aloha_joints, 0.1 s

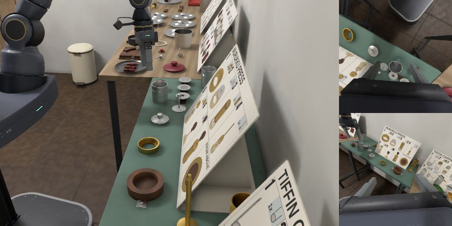R joints 35 -29 -6 146 62 50 37, 315 -231 283, 78 45 -44, 61 -70 37, 110. L joints 16 22 1 101 -12 49 24, 460 309 145, 11 -17 -98, -54 82 -20, 84. Torso joints 533. Base. Camera 845 -669 567, -25 82 -51, 96 29 0
[0.283, 0.382, 0.022, 1.763, -0.201, 0.848, 0.419, 0.76, 0.617, -0.512, -0.107, 2.542, 1.084, 0.876, 0.646, 1.00, 0.533, 0.000, 0.000, 0.000]

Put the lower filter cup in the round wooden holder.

[0.221, 0.381, -0.015, 1.847, -0.395, 0.653, 0.393, 0.76, 0.617, -0.512, -0.107, 2.542, 1.084, 0.877, 0.646, 1.00, 0.533, 0.000, 0.000, -0.001]
